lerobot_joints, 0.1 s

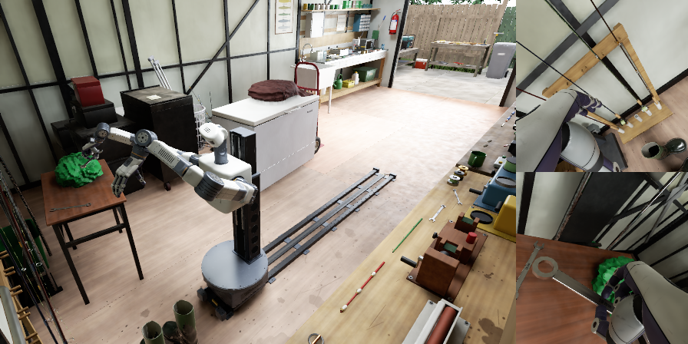R joints 108 76 -74 62 -121 86 -155, 513 -718 961, 3 -3 -100, 69 -72 4, 4, tips 17 35 106, 18 62 108, 6 45 63, -10 43 56, -22 42 51. L joints 124 18 -75 71 -97 103 -128, 569 58 1128, 0 0 -100, -100 0 0, 96, tips 15 12 123, 21 -106 124, 4 -106 125, -13 -107 122, -28 -104 102. Torso joints 455. Base. Camera 922 1218 1792, -60 -64 -48, -72 69 -1
{"right_j1.pos": 107.6, "right_j2.pos": 75.7, "right_j3.pos": -74.0, "right_j4.pos": 62.0, "right_j5.pos": -121.0, "right_j6.pos": 86.0, "right_j7.pos": -154.9, "right_grip.pos": 4, "right_thumb_x.pos": 17.4, "right_thumb_y.pos": 35.3, "right_thumb_z.pos": 105.9, "right_index_x.pos": 17.8, "right_index_y.pos": 62.3, "right_index_z.pos": 107.9, "right_middle_x.pos": 6.4, "right_middle_y.pos": 45.4, "right_middle_z.pos": 62.8, "right_ring_x.pos": -10.0, "right_ring_y.pos": 43.2, "right_ring_z.pos": 55.9, "right_little_x.pos": -21.8, "right_little_y.pos": 41.5, "right_little_z.pos": 51.3, "left_j1.pos": 124.2, "left_j2.pos": 17.5, "left_j3.pos": -74.9, "left_j4.pos": 71.1, "left_j5.pos": -97.3, "left_j6.pos": 102.6, "left_j7.pos": -127.6, "left_grip.pos": 100, "left_thumb_x.pos": 15.0, "left_thumb_y.pos": 12.0, "left_thumb_z.pos": 123.1, "left_index_x.pos": 21.1, "left_index_y.pos": -105.6, "left_index_z.pos": 124.2, "left_middle_x.pos": 4.0, "left_middle_y.pos": -106.2, "left_middle_z.pos": 125.3, "left_ring_x.pos": -12.6, "left_ring_y.pos": -106.9, "left_ring_z.pos": 121.5, "left_little_x.pos": -28.2, "left_little_y.pos": -104.4, "left_little_z.pos": 102.2, "t1.pos": 454.5, "forward.pos": 0.0, "left.pos": 0.0, "turn_left.pos": 0.0}

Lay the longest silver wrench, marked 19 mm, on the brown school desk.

{"right_j1.pos": 107.8, "right_j2.pos": 75.7, "right_j3.pos": -74.0, "right_j4.pos": 62.2, "right_j5.pos": -121.1, "right_j6.pos": 86.3, "right_j7.pos": -154.9, "right_grip.pos": 0, "right_thumb_x.pos": 18.2, "right_thumb_y.pos": 46.1, "right_thumb_z.pos": 100.0, "right_index_x.pos": 20.1, "right_index_y.pos": 52.6, "right_index_z.pos": 102.5, "right_middle_x.pos": 6.5, "right_middle_y.pos": 44.6, "right_middle_z.pos": 62.4, "right_ring_x.pos": -10.3, "right_ring_y.pos": 42.6, "right_ring_z.pos": 56.0, "right_little_x.pos": -21.3, "right_little_y.pos": 41.1, "right_little_z.pos": 51.7, "left_j1.pos": 124.2, "left_j2.pos": 17.8, "left_j3.pos": -74.8, "left_j4.pos": 71.3, "left_j5.pos": -97.3, "left_j6.pos": 102.6, "left_j7.pos": -127.5, "left_grip.pos": 100, "left_thumb_x.pos": 15.0, "left_thumb_y.pos": 12.0, "left_thumb_z.pos": 123.1, "left_index_x.pos": 21.1, "left_index_y.pos": -105.6, "left_index_z.pos": 124.2, "left_middle_x.pos": 4.0, "left_middle_y.pos": -106.2, "left_middle_z.pos": 125.3, "left_ring_x.pos": -12.6, "left_ring_y.pos": -106.9, "left_ring_z.pos": 121.5, "left_little_x.pos": -28.2, "left_little_y.pos": -104.4, "left_little_z.pos": 102.2, "t1.pos": 454.6, "forward.pos": 1.6, "left.pos": 0.0, "turn_left.pos": -0.7}
